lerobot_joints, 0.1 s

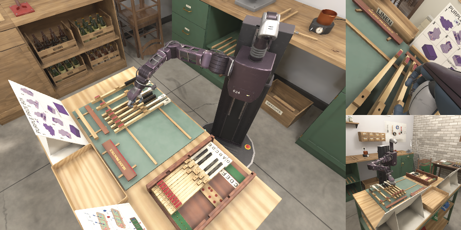R joints 117 110 -115 108 66 -59 27, 356 -521 76, 0 0 -100, 92 -40 0, 23, tips 13 15 90, 13 64 91, 6 36 62, -8 34 55, -18 32 50. Torso joints 561. Base. Camera 967 8 967, -56 -27 -78, -44 90 0
{"j1.pos": 116.7, "j2.pos": 110.2, "j3.pos": -114.8, "j4.pos": 107.9, "j5.pos": 65.6, "j6.pos": -59.4, "j7.pos": 27.1, "grip.pos": 29, "thumb_x.pos": 13.3, "thumb_y.pos": 14.6, "thumb_z.pos": 90.5, "index_x.pos": 13.3, "index_y.pos": 64.5, "index_z.pos": 91.2, "middle_x.pos": 5.7, "middle_y.pos": 36.5, "middle_z.pos": 62.3, "ring_x.pos": -8.1, "ring_y.pos": 34.3, "ring_z.pos": 55.3, "little_x.pos": -17.9, "little_y.pos": 32.4, "little_z.pos": 49.9, "t1.pos": 561.5, "forward.pos": 0.0, "left.pos": 0.0, "turn_left.pos": 0.0}

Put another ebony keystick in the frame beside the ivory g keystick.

{"j1.pos": 116.7, "j2.pos": 111.3, "j3.pos": -117.1, "j4.pos": 104.4, "j5.pos": 66.3, "j6.pos": -55.6, "j7.pos": 23.3, "grip.pos": 29, "thumb_x.pos": 13.7, "thumb_y.pos": 14.7, "thumb_z.pos": 90.6, "index_x.pos": 13.3, "index_y.pos": 65.2, "index_z.pos": 91.3, "middle_x.pos": 5.7, "middle_y.pos": 36.5, "middle_z.pos": 62.4, "ring_x.pos": -8.2, "ring_y.pos": 34.2, "ring_z.pos": 54.7, "little_x.pos": -17.7, "little_y.pos": 32.4, "little_z.pos": 50.0, "t1.pos": 560.8, "forward.pos": 0.0, "left.pos": 0.0, "turn_left.pos": 0.0}
